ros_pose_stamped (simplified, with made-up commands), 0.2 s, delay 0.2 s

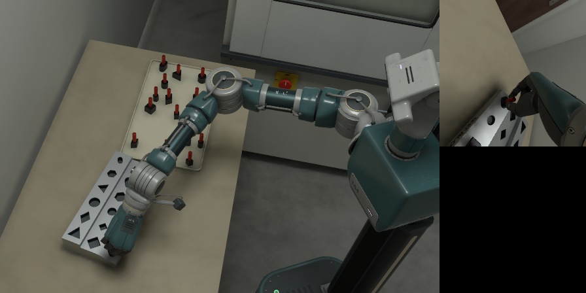R 692 -135 869, 33 -24 -91, 44 89 -8, 1, tips 15 35 125, 16 58 126, 7 44 67, -10 41 60, -22 40 54. Base. Camera 803 566 2213, -28 -55 -79, -94 34 10
pose: {position: {x: 0.6924, y: -0.1355, z: 0.8689}, orientation: {x: 0.214, y: 0.954, z: -0.083, w: 0.192}}
gripper: {position: 0.0005}
thumb: {thumb_x: 0.0148, thumb_y: 0.0354, thumb_z: 0.1249}
index: {index_x: 0.0157, index_y: 0.0578, index_z: 0.1262}
middle: {middle_x: 0.0065, middle_y: 0.0440, middle_z: 0.0669}
ring: {ring_x: -0.0100, ring_y: 0.0413, ring_z: 0.0598}
little: {little_x: -0.0217, little_y: 0.0404, little_z: 0.0541}
base: {forward: 0.0000, left: 0.0000, turn_left: 0.000}

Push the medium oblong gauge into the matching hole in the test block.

pose: {position: {x: 0.6949, y: -0.1378, z: 0.8610}, orientation: {x: 0.214, y: 0.954, z: -0.084, w: 0.192}}
gripper: {position: 0.0000}
thumb: {thumb_x: 0.0151, thumb_y: 0.0434, thumb_z: 0.1228}
index: {index_x: 0.0168, index_y: 0.0498, index_z: 0.1238}
middle: {middle_x: 0.0064, middle_y: 0.0439, middle_z: 0.0666}
ring: {ring_x: -0.0101, ring_y: 0.0415, ring_z: 0.0597}
little: {little_x: -0.0213, little_y: 0.0404, little_z: 0.0540}
base: {forward: -0.0002, left: -0.0001, turn_left: 0.000}
